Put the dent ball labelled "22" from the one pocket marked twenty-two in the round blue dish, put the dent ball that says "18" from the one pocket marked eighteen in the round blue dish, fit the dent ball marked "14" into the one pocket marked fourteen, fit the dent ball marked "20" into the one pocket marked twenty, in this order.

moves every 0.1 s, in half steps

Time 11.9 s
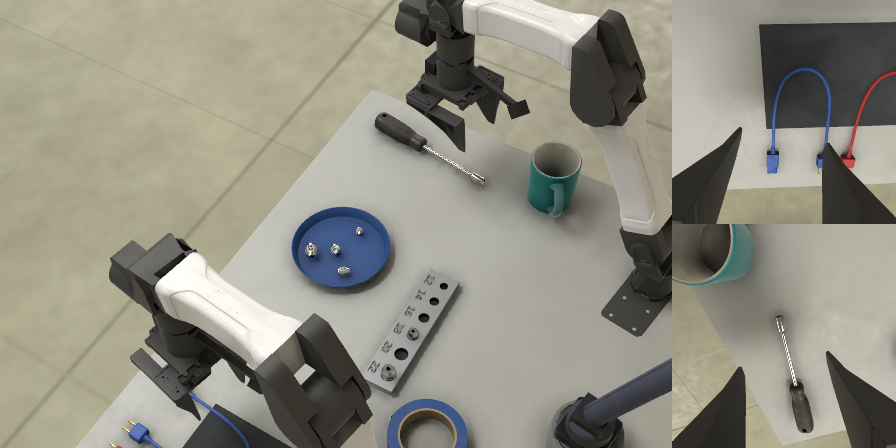C553 R542792514499600500435500424075 L445794401500600501435500424075

R500500500500500500460
R496502490501494501460
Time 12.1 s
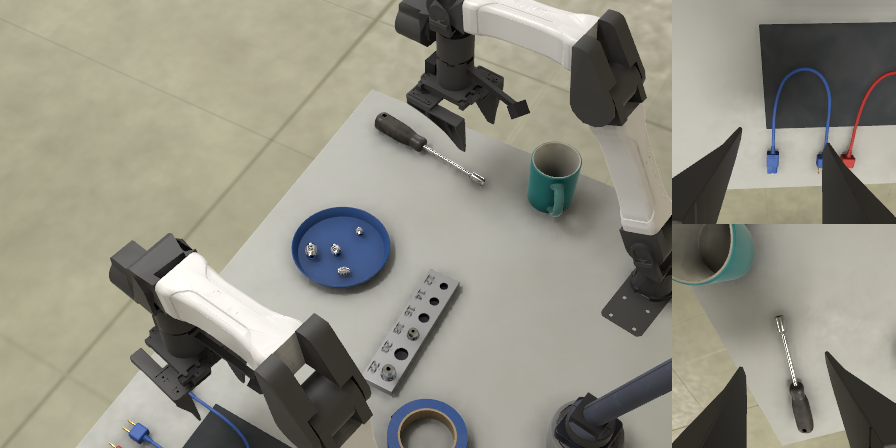C553 R542792514499600500435500424062 L445794401500600501435500424075

R489502475503484503461
R478504448505474506500
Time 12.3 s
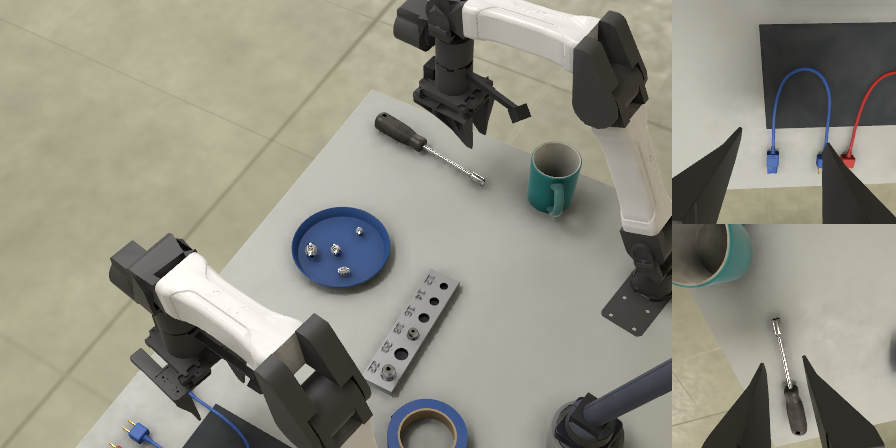C553 R541792512498600501438499422034 L445794401500600501435500424075

R464506420505466509500
R454510394506462510500
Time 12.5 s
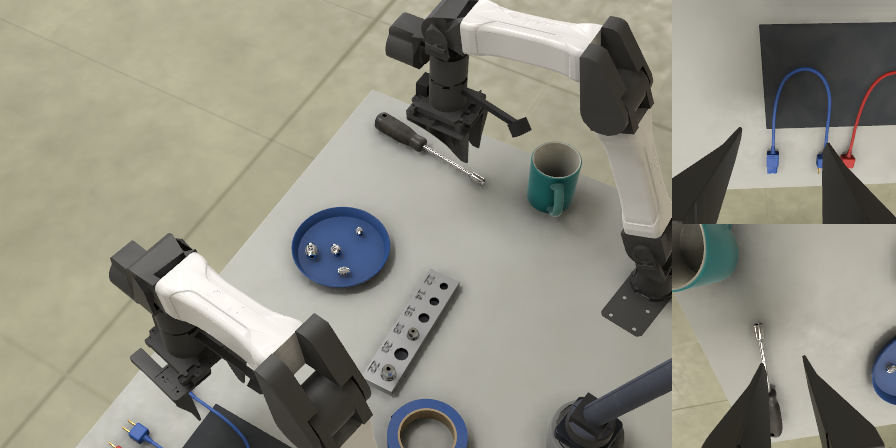C553 R537793502495600502449499414034 L445794401500600501435500424075

R449512382506462510500
R449514377506462510500
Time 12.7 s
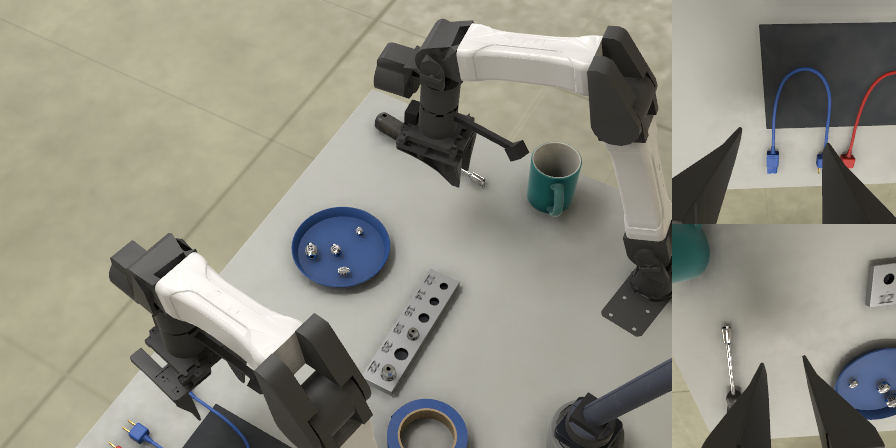C553 R533794494492600503457499410034 L445794401500600501435500424075

R451516375504464510500
R452514377504464510500
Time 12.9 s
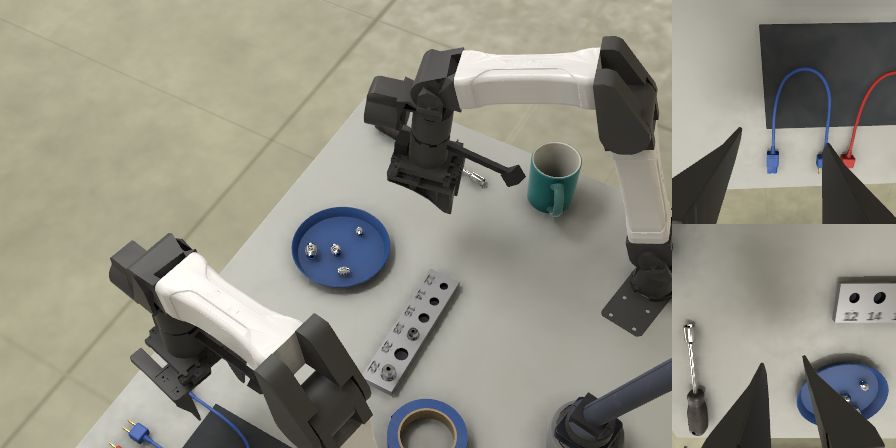C553 R527796479488599503471499404034 L445794401500600501435500424075

R451514378504466510500
R449514377504466510500
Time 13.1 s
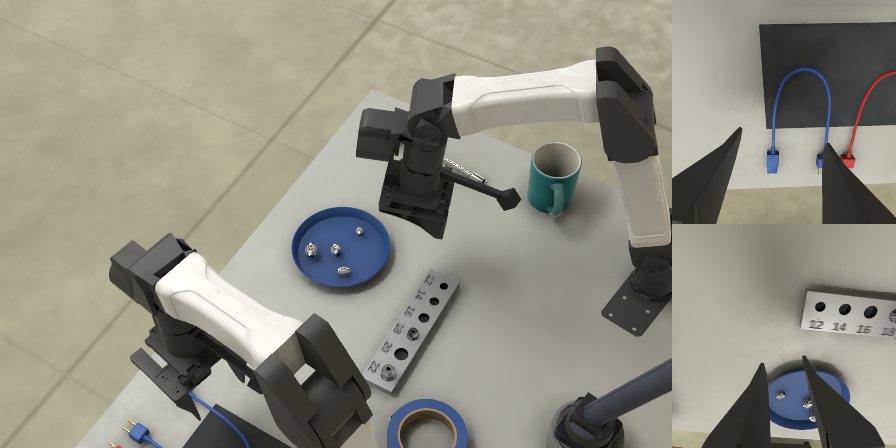C553 R522797468484599502482499402034 L445794401500600501435500424075

R449520377502466509500
R449520377502466509500
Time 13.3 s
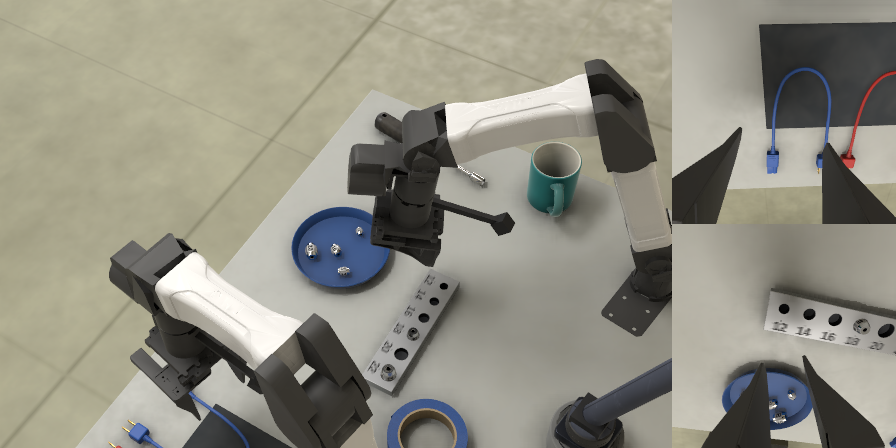C553 R517799456481598501493499400034 L445794401500600501435500424075

R446520376501464510500
R445520375499464511500
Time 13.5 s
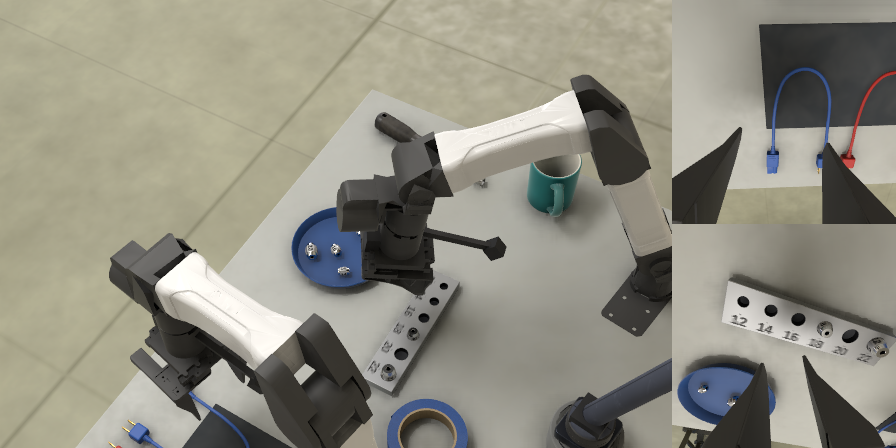C553 R512800444478597498505499400034 L445794401500600501435500424075

R445522375499462511500
R452522385499464511500
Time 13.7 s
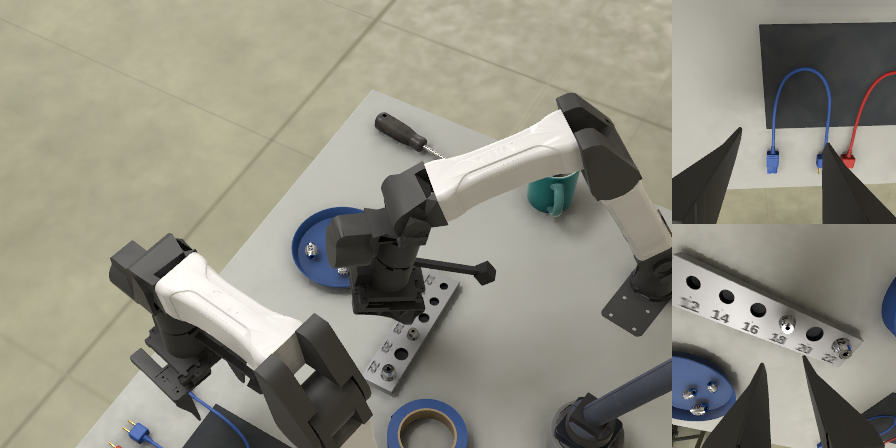C553 R507802433475597495517499401034 L445794401500600501435500424075

R463520404499466508500
R476518433499472508500
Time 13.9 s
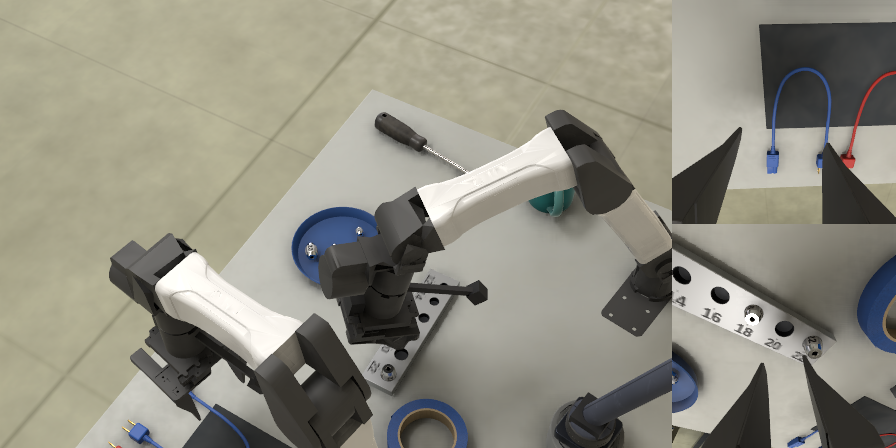C553 R504804424473596492527500404034 L445794401500600501435500424075

R486516457500478506500
R490512477498486504500
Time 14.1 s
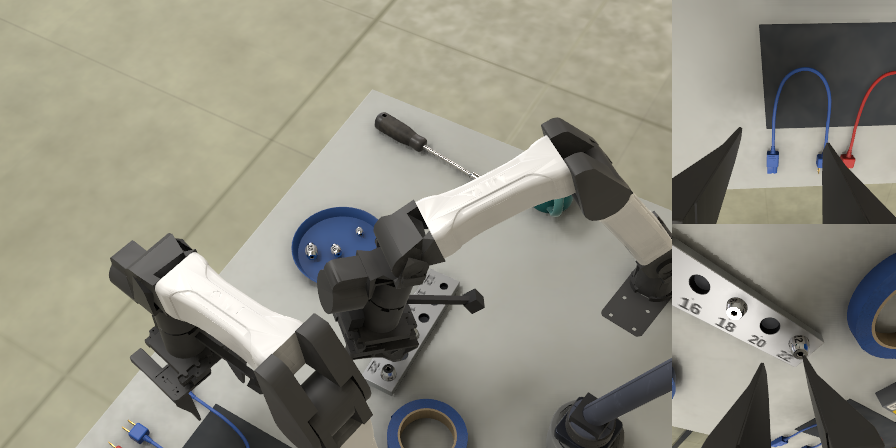C553 R503805421471595490533500405034 L445794401500600501435500424075

hold
hold
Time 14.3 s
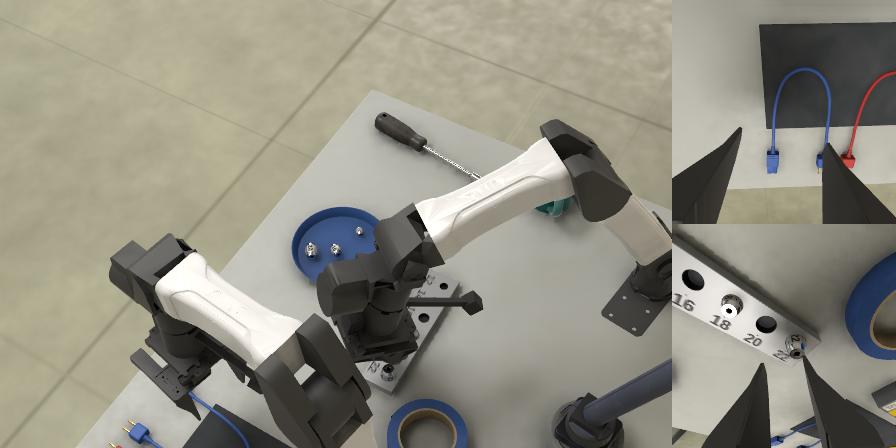C553 R503806420471595490534500406034 L445794401500600501435500424075

R500502497500498500500
hold
R496508493499498501500
R493516483497496505500
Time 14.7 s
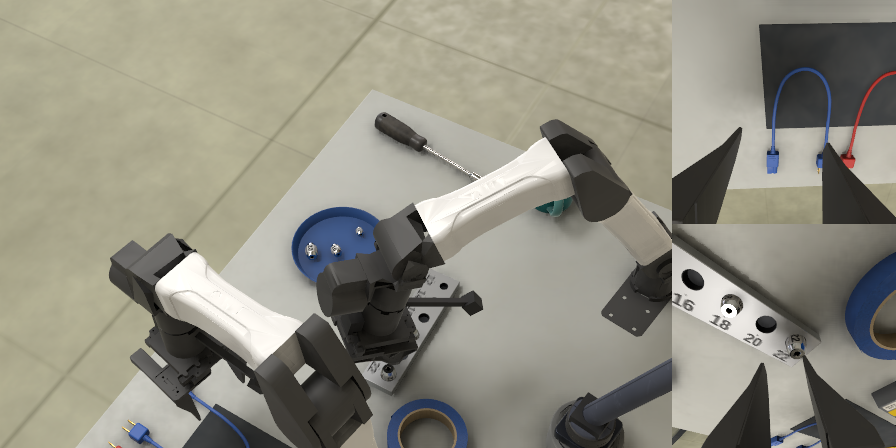C553 R503806420471595489534500406034 L445794401500600501435500424075

R491524478495496507500
R491530478495496510500
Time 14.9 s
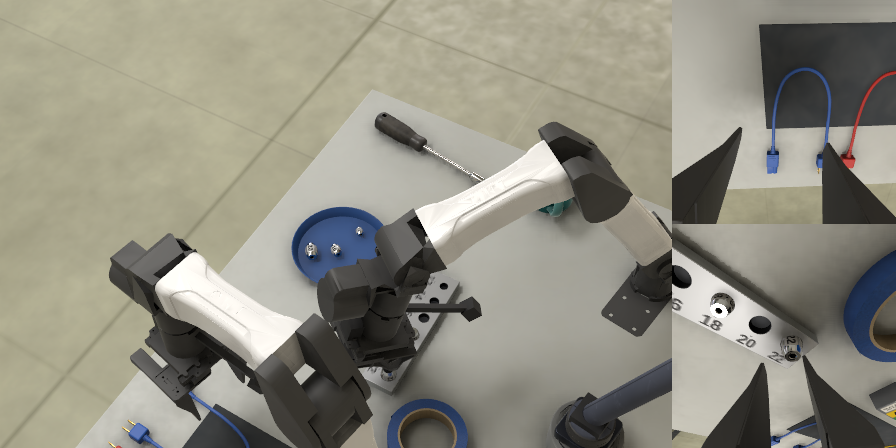C553 R502807419469594488535500406034 L445794401500600501435500424075

R494530484
R496526493497498505500
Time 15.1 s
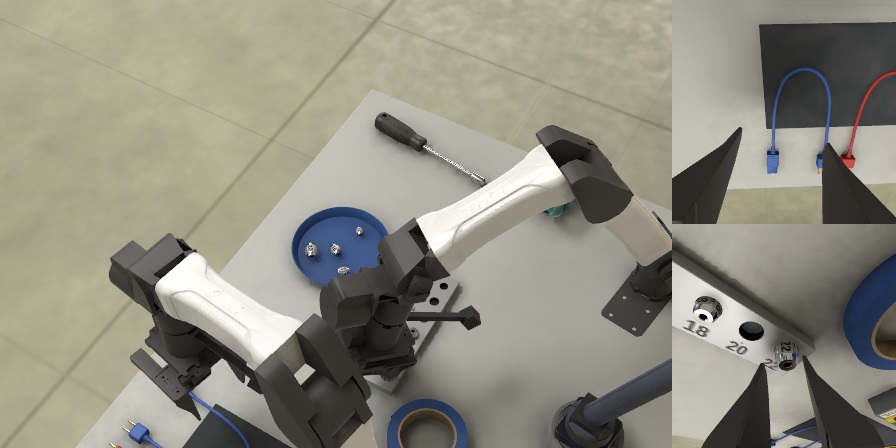C553 R501811417467593487536500407034 L445794401500600501435500424075

R497518497
R497514497
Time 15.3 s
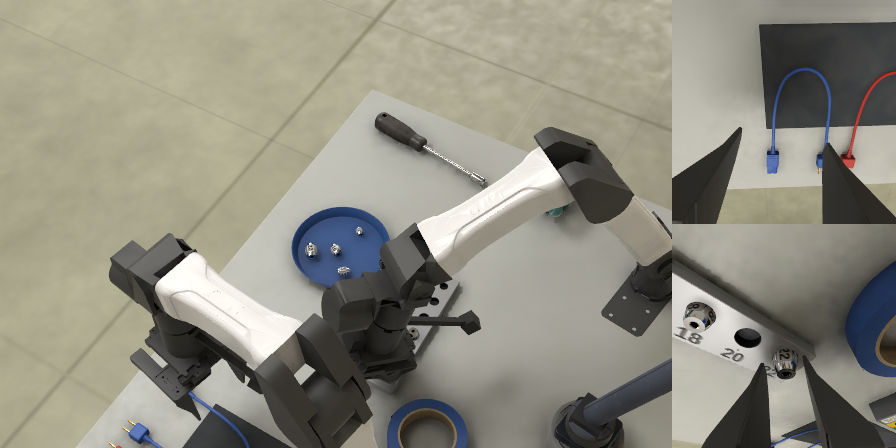C553 R501813417466593486536500407034 L445794401500600501435500424075

hold
R497504497499500501484
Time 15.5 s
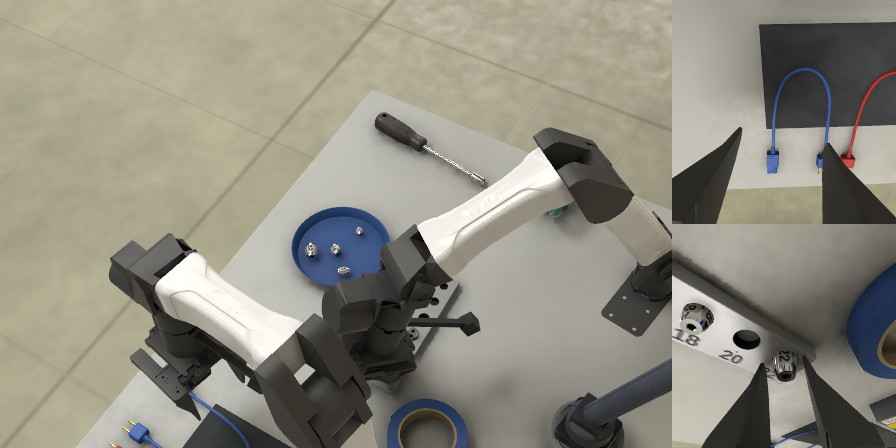C553 R501814417465593486536500407034 L445794401500600501435500424075

hold
R499506499
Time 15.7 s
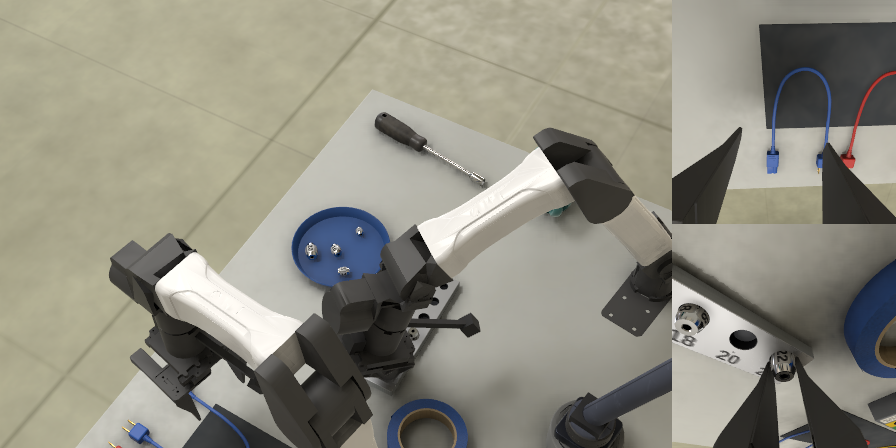C553 R501814416465593486536499407021 L445794401500600501435500424075

hold
hold
R499488501500498500496
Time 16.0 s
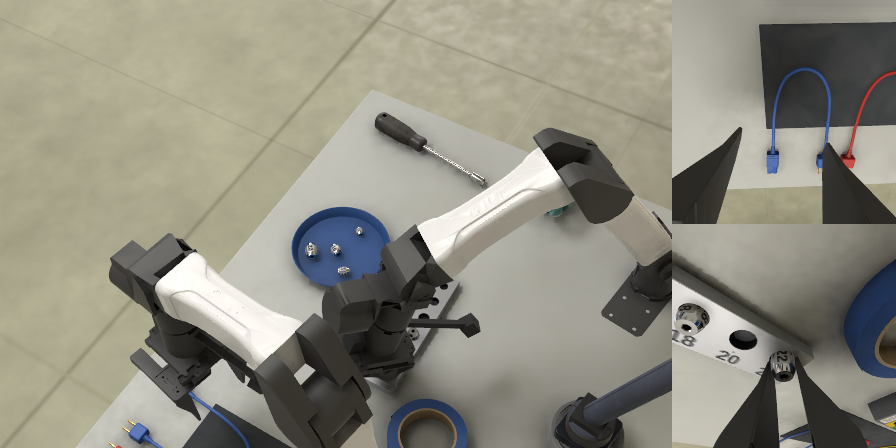C553 R501814416465593485536499407021 L445794401500600501435500424075

R500472506
R499464520500502500500
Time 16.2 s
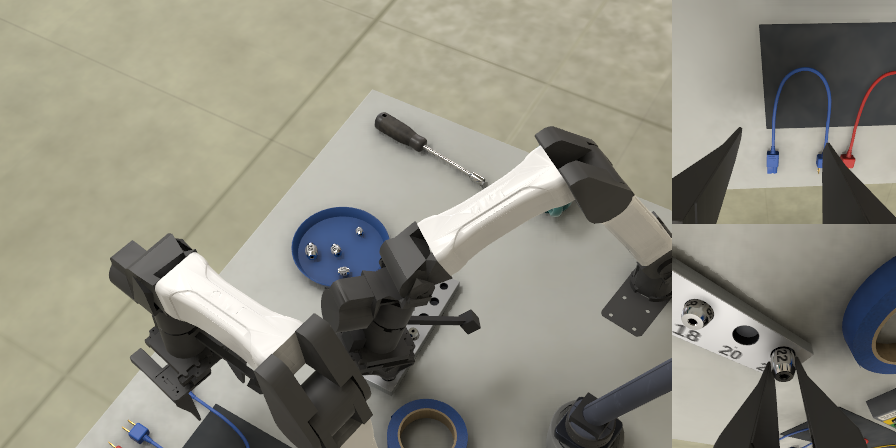C553 R501811417466593486536499407021 L445794401500600501435500424075

R495464542501506501500
R488468574501508501500
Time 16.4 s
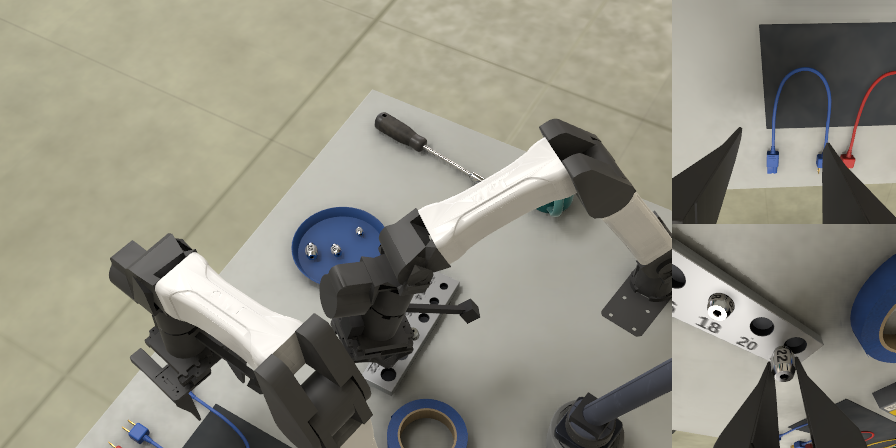C553 R500808422465593487534500406021 L445794401500600501435500424075

R484474600501508501500
R483480614500508500500
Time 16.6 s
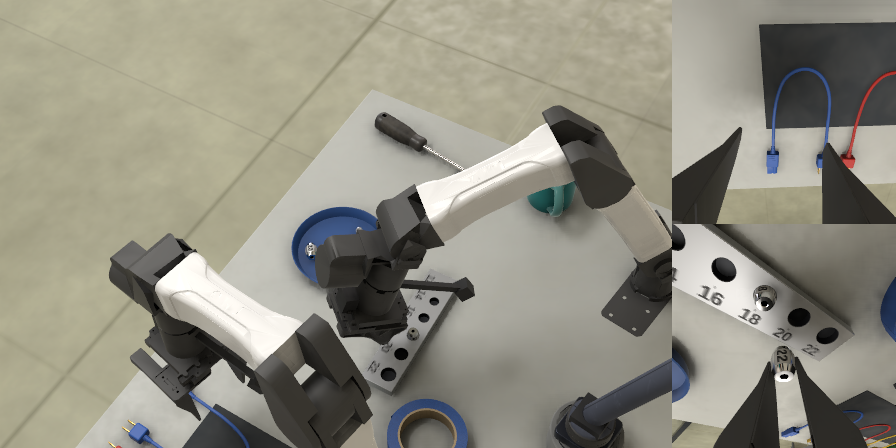C553 R499806432464593488531500405021 L445794401500600501435500424075

R484486618500508500500
R489492620501508499500
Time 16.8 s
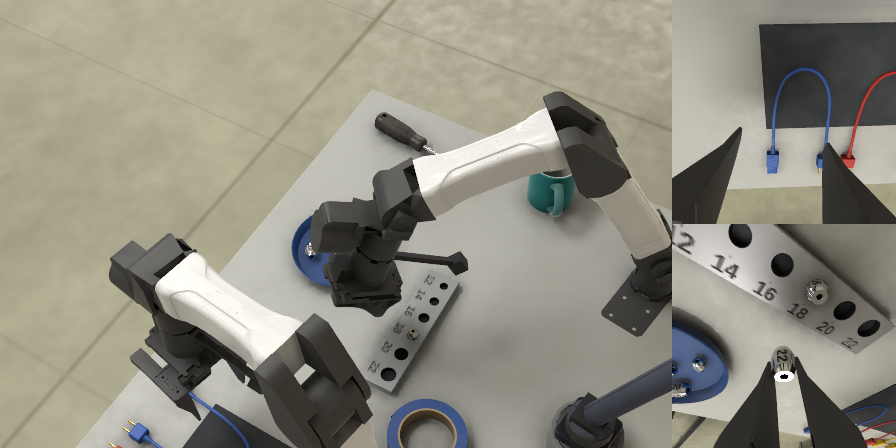C553 R497806443465593490528500404021 L445794401500600501435500424075

R487494618501508501500
R489498617501508501500
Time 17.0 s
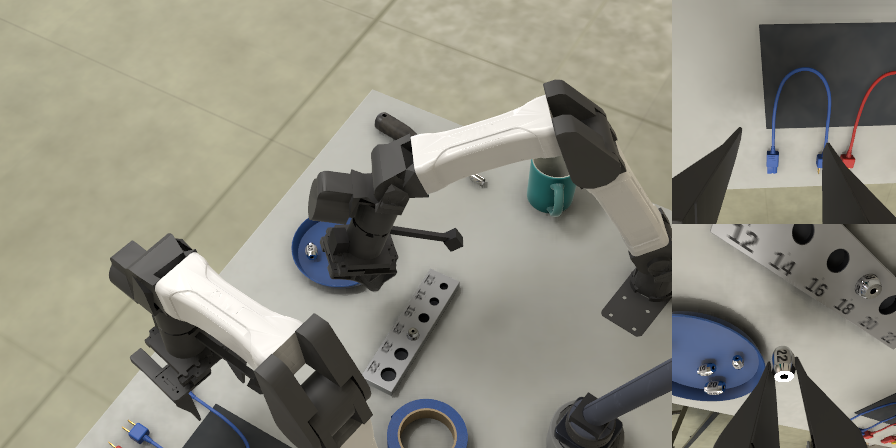C553 R496806454464593491526501403021 L445794401500600501435500424075

R487500615501508501500
R488506607500508500500
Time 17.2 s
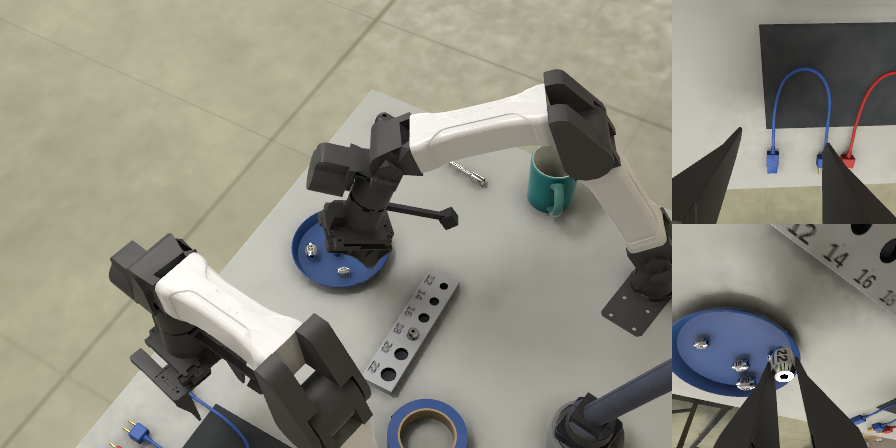C553 R495806465463593493523502403021 L445794401500600501435500424075

R490508589500508500500
R493510565500506500500
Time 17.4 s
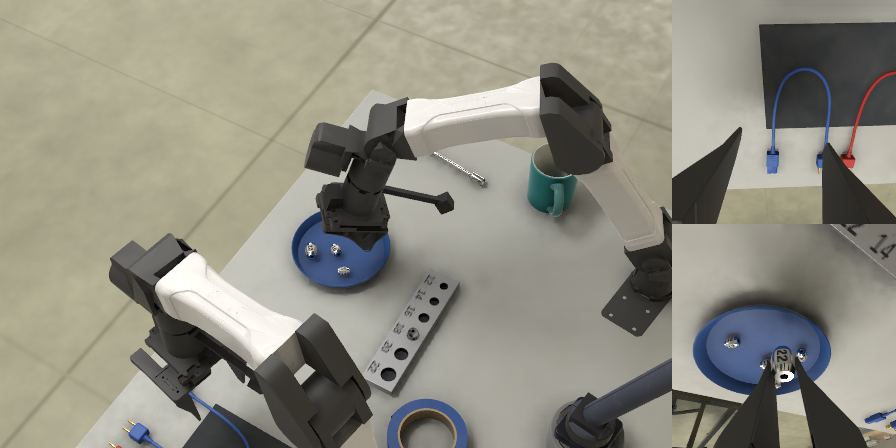C553 R494806473462592494520502402021 L445794401500600501435500424075

R497510545500504500500
R500508524
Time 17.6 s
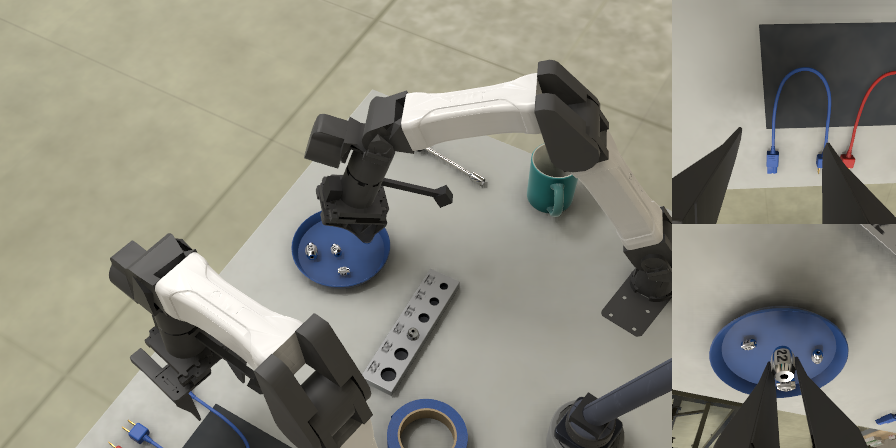C553 R494807477463593495519502402021 L445794401500600501435500424075

R498502510500502500500
hold
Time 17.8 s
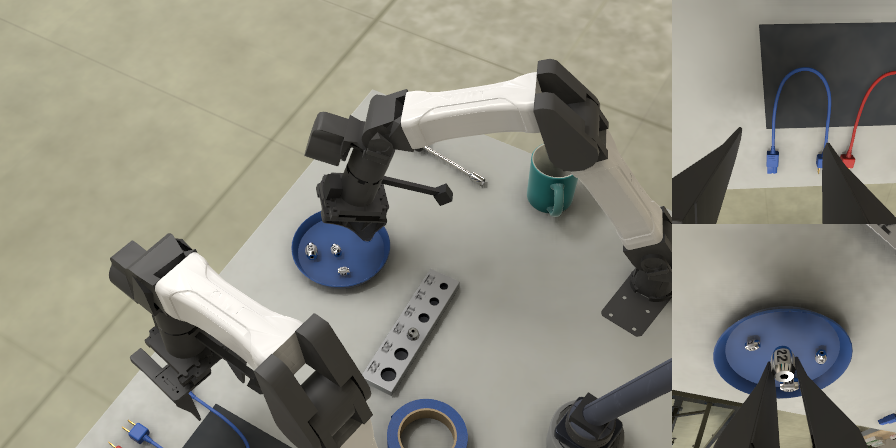C553 R494807477463593495518502402021 L445794401500600501435500424075

hold
R499514499
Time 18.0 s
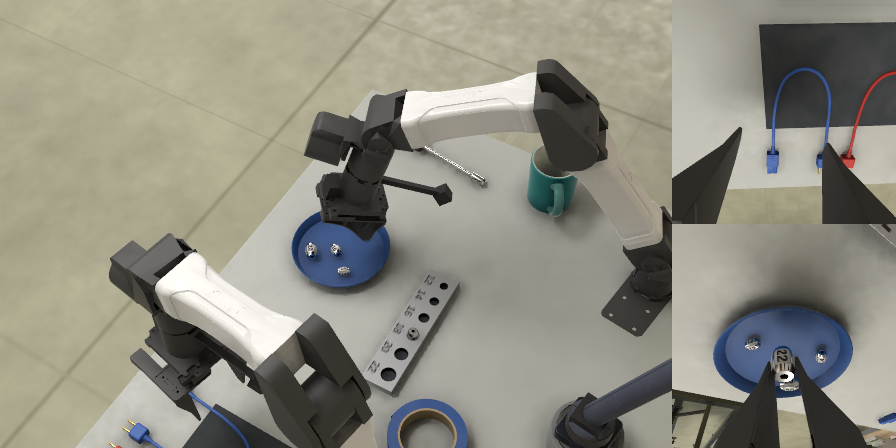C553 R494807477463593495518502402021 L445794401500600501435500424075

R499528499499500499500
R500534500
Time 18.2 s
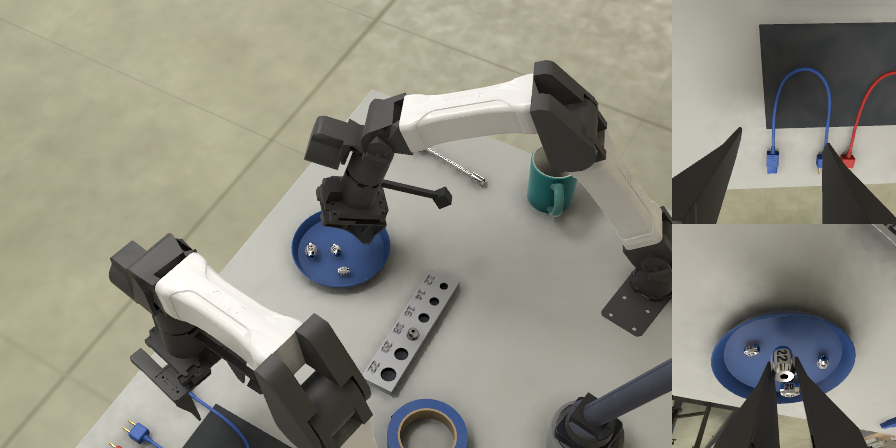C553 R494810477463593495518502402021 L445794401500600501435500424075

R497530500
R497524500
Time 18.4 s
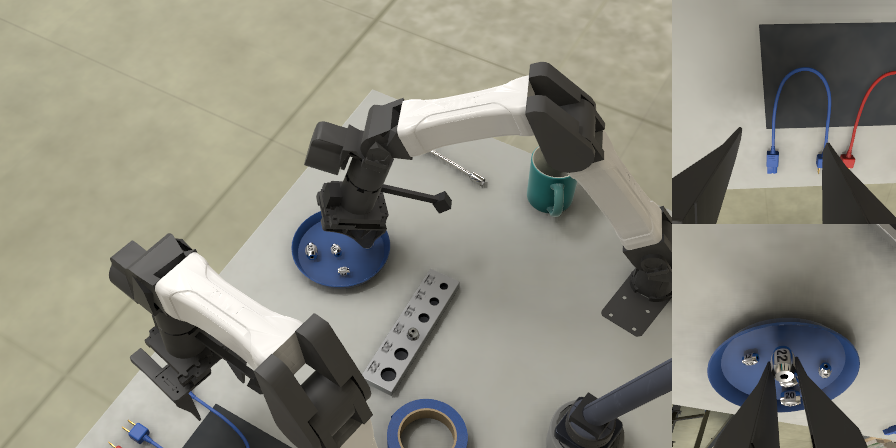C553 R494813478464593495518502402021 L445794401500600501435500424075

R497518500
R499512499
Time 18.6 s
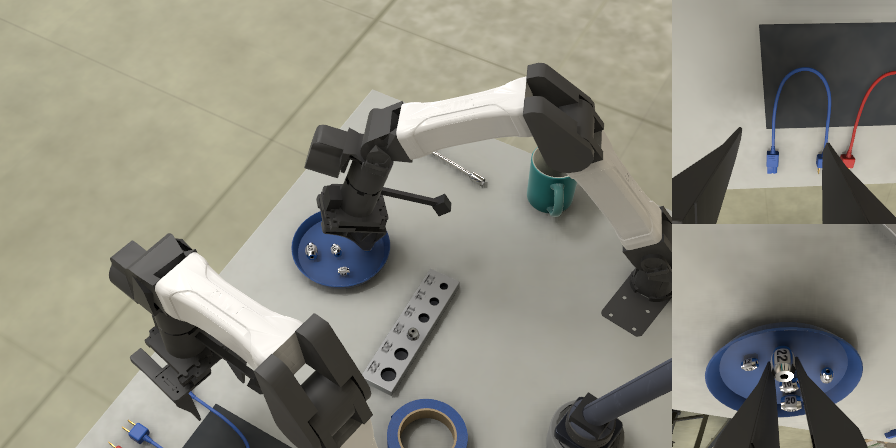C553 R494814478464593495518502402021 L445794401500600501435500424075

R499508499500498500510
hold
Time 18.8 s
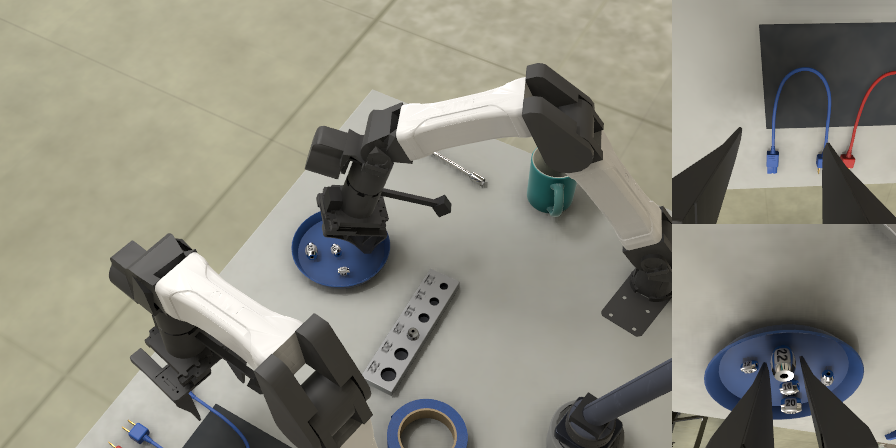C553 R494815477464593495518502402031 L445794401500600501435500424075

hold
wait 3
R497484500
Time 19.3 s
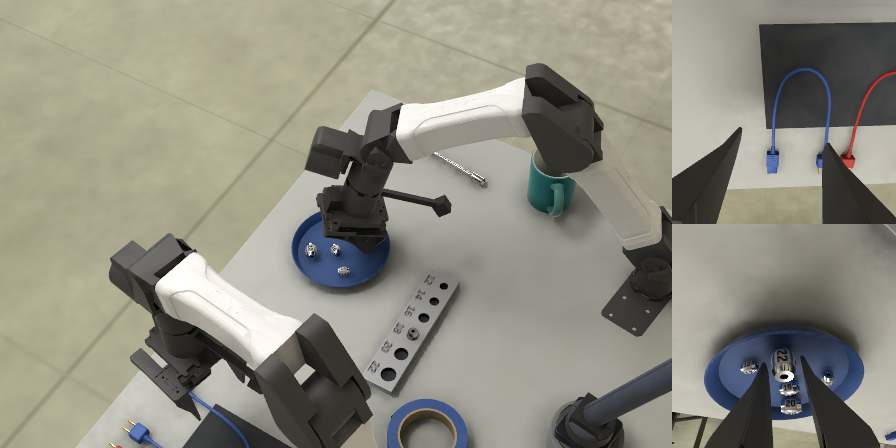C553 R494815477464593495518502402031 L445794401500600501435500424075

R497468497
R502454485
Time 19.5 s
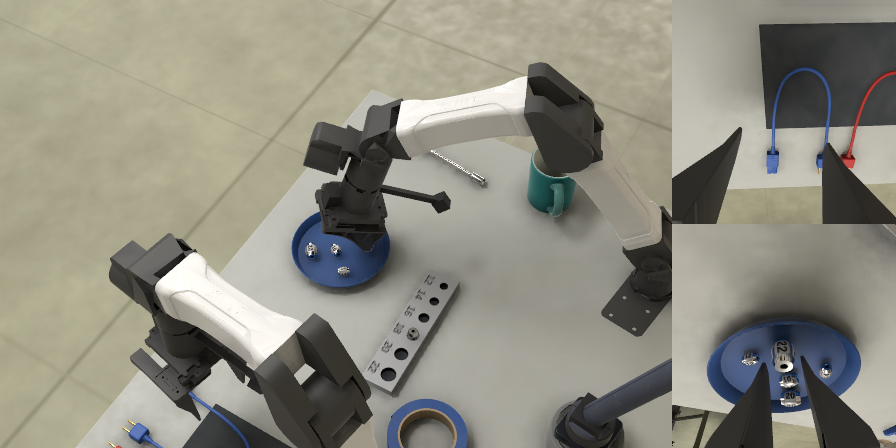C553 R494812477464593495519502402031 L445794401500600501435500424075

R510450467
R524454436500498500500
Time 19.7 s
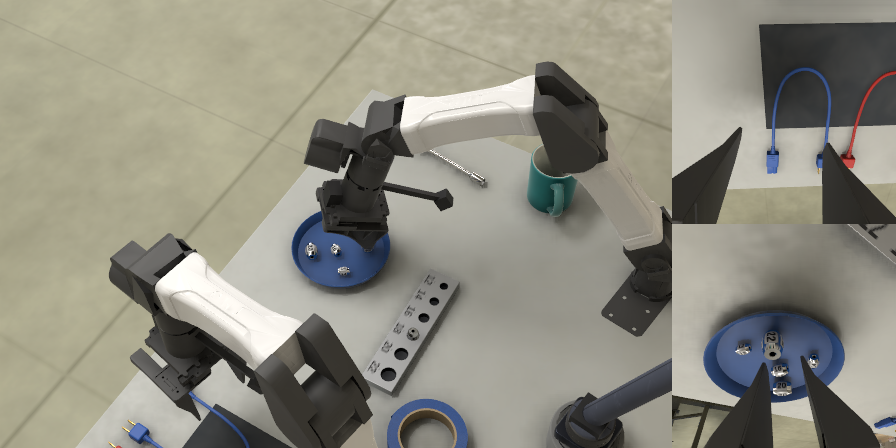C553 R495807473464593494519501402031 L445794401500600501435500424075

R535462413499496499500
R546476395499496499500
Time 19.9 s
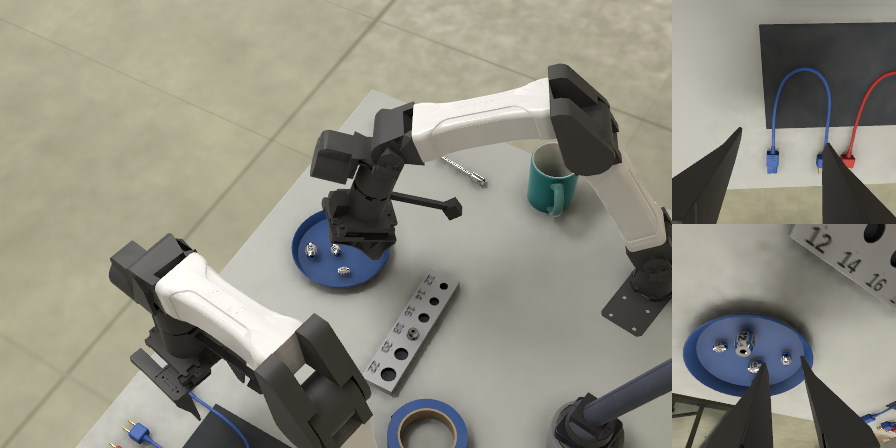C553 R498804464464593493521501402031 L445794401500600501435500424075

R549490390497496500500
R551502388
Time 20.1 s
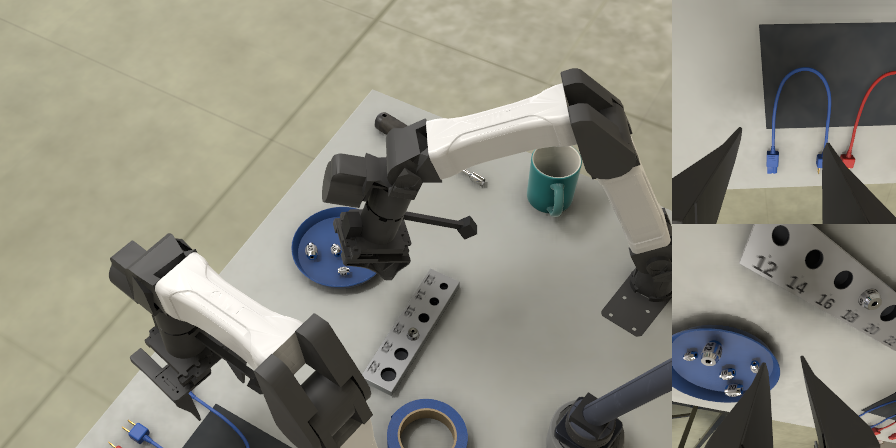C553 R503803454465593492522500403031 L445794401500600501435500424075

R546508389499496501500
R540514403
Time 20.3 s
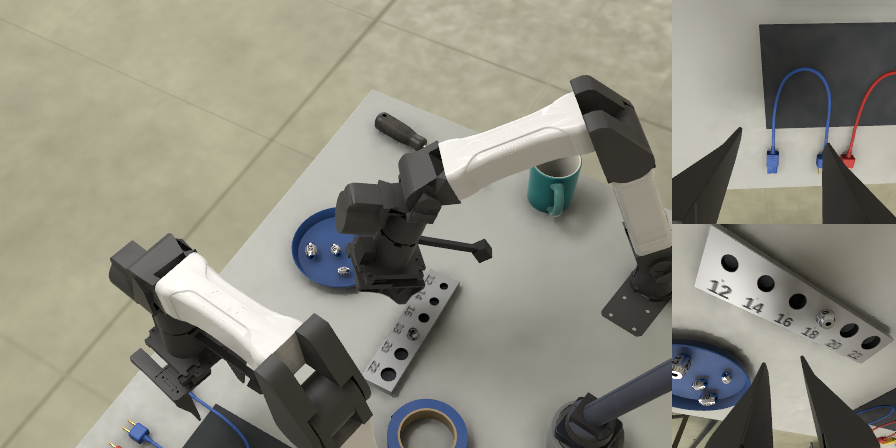C553 R507804443465593491524499403031 L445794401500600501435500424075

R530518422499498501500
R519520446
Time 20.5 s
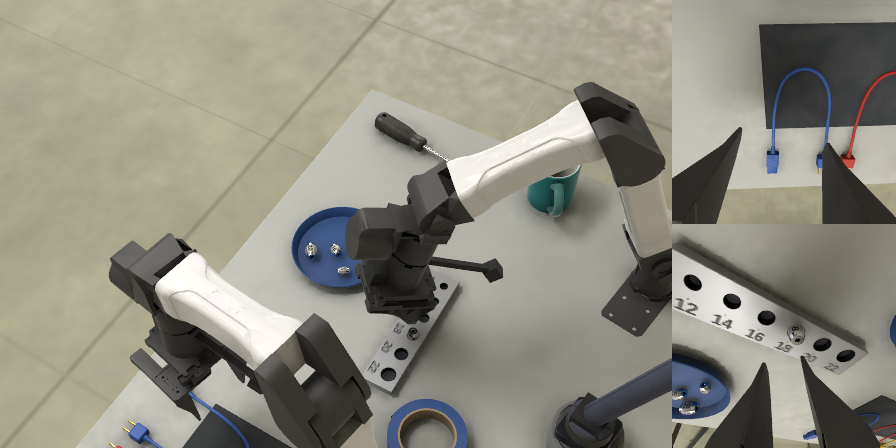C553 R510806436465593490524499403031 L445794401500600501435500424075

R512520465
R505512482501498501500
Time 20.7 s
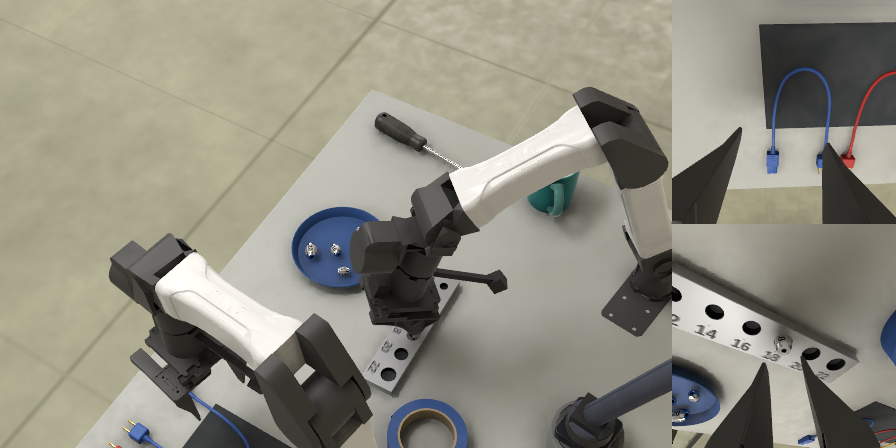C553 R511808434465593490524499403031 L445794401500600501435500424075

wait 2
R497500500
R497502500
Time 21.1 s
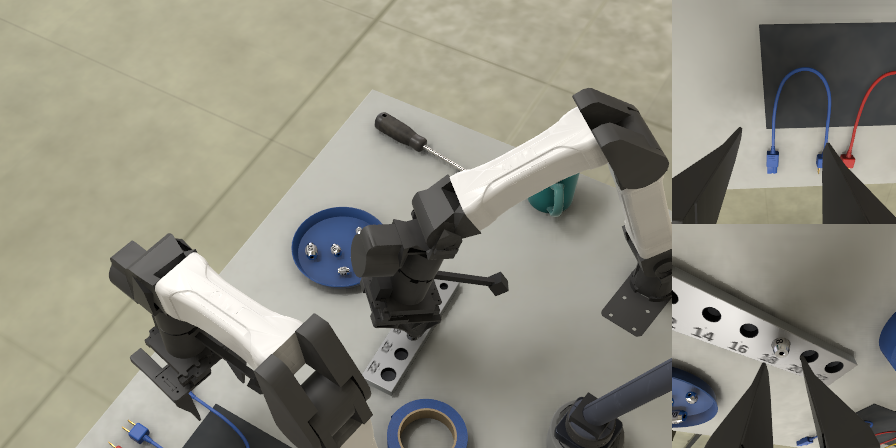C553 R511808433465593490525499403031 L445794401500600501435500424075

R496512501500502503500
R496524504
